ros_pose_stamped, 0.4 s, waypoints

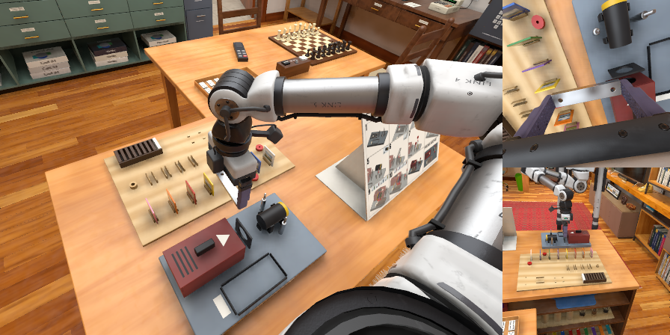R 612 -35 138, 1 0 -100, -97 -23 -1, 97. Base. Camera 289 61 578, 61 -27 -75, -31 -95 9
pose: {position: {x: 0.6116, y: -0.0350, z: 0.1379}, orientation: {x: -0.784, y: 0.620, z: -0.003, w: 0.003}}
gripper: {position: 0.0973}
base: {forward: 0.0000, left: 0.0000, turn_left: 0.000}

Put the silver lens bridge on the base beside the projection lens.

pose: {position: {x: 0.5654, y: -0.1206, z: 0.1376}, orientation: {x: -0.803, y: 0.596, z: 0.000, w: 0.003}}
gripper: {position: 0.0877}
